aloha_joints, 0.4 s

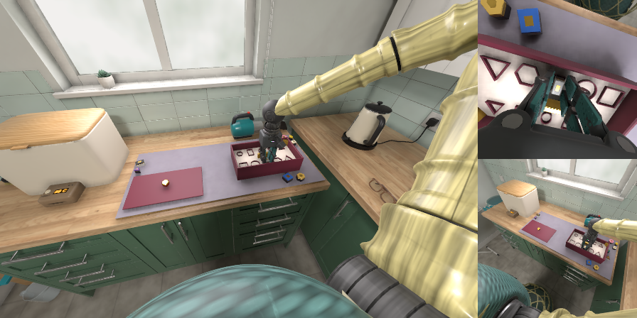R joints 151 43 14 122 -62 -52 49, 604 -344 82, 0 0 -100, 15 99 0, 23. Torso joints 638. Base. Head -20 42. Camera 129 -30 583, 69 -26 -67, -35 -94 0
[2.636, 0.754, 0.244, 2.131, -1.086, -0.912, 0.853, 0.20, 0.638, 0.000, 0.000, 0.000, -0.354, 0.736]

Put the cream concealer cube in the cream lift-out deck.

[2.703, 0.772, 0.257, 2.108, -1.032, -0.993, 0.801, 0.20, 0.637, 0.000, 0.000, 0.000, -0.354, 0.736]
